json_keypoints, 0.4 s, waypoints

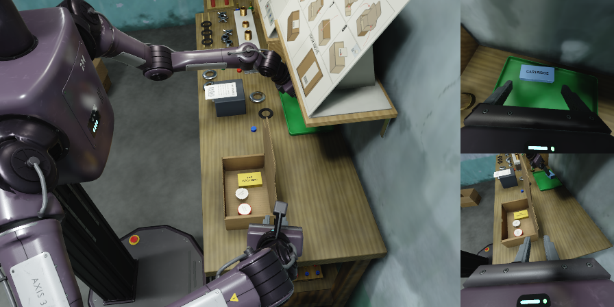R 497 -177 178, 16 76 -63, 98 -20 0, 27. L 693 388 54, 62 10 -78, 16 -99 0, 103. Base. Camera 416 -567 916, -1 64 -77, 99 -8 -8
{"right": {"points": [478.4, -268.0, 253.4, 474.2, -172.1, 177.8, 520.0, -181.5, 177.7]}, "left": {"points": [618.6, 375.2, 147.5, 703.5, 327.1, 54.6, 683.3, 448.0, 54.4]}, "base": [0.0, 0.0, 0.000]}

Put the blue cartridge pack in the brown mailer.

{"right": {"points": [479.3, -268.3, 252.9, 475.0, -172.3, 177.3, 520.8, -181.8, 177.2]}, "left": {"points": [668.6, 381.0, 113.3, 753.4, 332.9, 20.4, 733.3, 453.8, 20.2]}, "base": [0.1, -0.1, 0.000]}
